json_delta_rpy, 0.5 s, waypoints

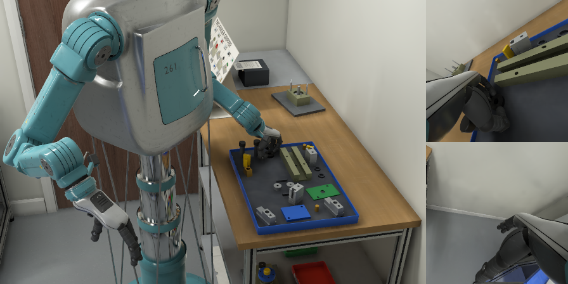R 287 -482 1093, 0 0 -100, 100 0 0, 96, tips 15 -12 123, 21 106 124, 4 106 125. L 236 321 866, 1 0 -100, -20 -98 0, 17, tips 17 -24 106, 17 -68 107, 7 -44 71. Base. Camera 949 -1106 1888, -47 71 -52, 84 55 -1

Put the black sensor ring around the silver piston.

{"right": {"position": {"x": 0.0, "y": 0.1, "z": 0.1}}, "left": {"position": {"x": -5.7, "y": 6.9, "z": 62.4}, "grip": 0.02, "thumb": {"thumb_x": 0.3, "thumb_y": -2.7, "thumb_z": -0.6}, "index": {"index_x": 1.0, "index_y": 4.0, "index_z": -0.7}, "middle": {"middle_x": 0.0, "middle_y": -0.1, "middle_z": -5.5}}}
